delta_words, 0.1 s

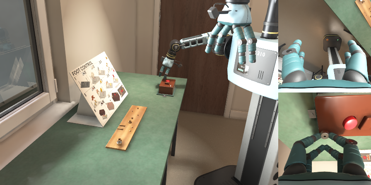R 168 538 1556, -30 95 8, -27 0 -96, 15, tips 18 -15 130, 19 16 130, -19 5 128, -19 -5 128. L 259 165 685, 0 100 0, -44 0 90, 112, tips 19 66 131, 19 -66 131, -19 -66 131, -19 66 131. Base. Camera 617, 1 39 92, 100 -2 0

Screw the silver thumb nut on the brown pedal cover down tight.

R right 1 away 2 cw 7 close 15t500519491i499470483m500477485r500523486 L right 0 B500500500
